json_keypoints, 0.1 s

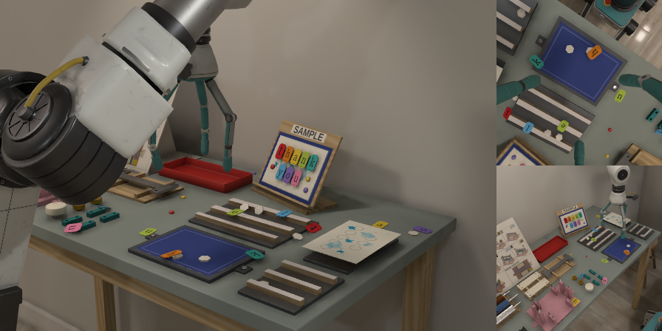R 454 19 165, 0 -1 -100, -8 100 -1, 122, tips 0 -66 200, 59 34 200, -59 34 200. Base. Camera -344 -830 510, 71 64 -29, 67 -74 0
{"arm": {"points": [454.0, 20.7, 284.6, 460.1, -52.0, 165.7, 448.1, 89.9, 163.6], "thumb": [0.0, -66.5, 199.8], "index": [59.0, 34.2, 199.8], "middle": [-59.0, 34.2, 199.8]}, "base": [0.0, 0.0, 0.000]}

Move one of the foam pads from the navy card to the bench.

{"arm": {"points": [457.3, 0.8, 247.6, 465.8, -62.5, 128.9, 450.2, 59.3, 126.4], "thumb": [0.0, -55.5, 199.8], "index": [49.0, 28.2, 199.8], "middle": [-49.0, 28.2, 199.8]}, "base": [0.1, 0.0, 0.000]}
